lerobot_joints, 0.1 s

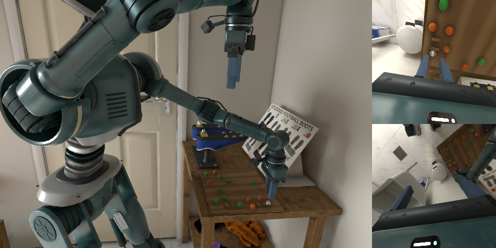R joints 129 2 -97 71 128 -97 69, 413 52 487, 0 0 -100, 0 100 0, 110. L joints 57 28 -64 62 61 -84 48, 562 227 60, 0 -1 -100, -33 94 -1, 25. Torso joints 438. Base. Camera 475 -613 583, -26 91 -32, 96 28 2
{"right_j1.pos": 128.7, "right_j2.pos": 1.9, "right_j3.pos": -97.4, "right_j4.pos": 71.2, "right_j5.pos": 128.5, "right_j6.pos": -97.2, "right_j7.pos": 69.3, "right_grip.pos": 100, "left_j1.pos": 57.3, "left_j2.pos": 27.6, "left_j3.pos": -63.9, "left_j4.pos": 61.6, "left_j5.pos": 60.9, "left_j6.pos": -84.0, "left_j7.pos": 48.3, "left_grip.pos": 23, "t1.pos": 438.2, "forward.pos": 0.0, "left.pos": 0.0, "turn_left.pos": 0.0}

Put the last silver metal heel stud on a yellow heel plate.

{"right_j1.pos": 128.7, "right_j2.pos": 1.9, "right_j3.pos": -97.4, "right_j4.pos": 71.2, "right_j5.pos": 128.5, "right_j6.pos": -97.2, "right_j7.pos": 69.3, "right_grip.pos": 100, "left_j1.pos": 57.6, "left_j2.pos": 27.5, "left_j3.pos": -64.4, "left_j4.pos": 61.3, "left_j5.pos": 61.2, "left_j6.pos": -83.9, "left_j7.pos": 42.9, "left_grip.pos": 23, "t1.pos": 438.2, "forward.pos": 0.1, "left.pos": -0.1, "turn_left.pos": 0.0}
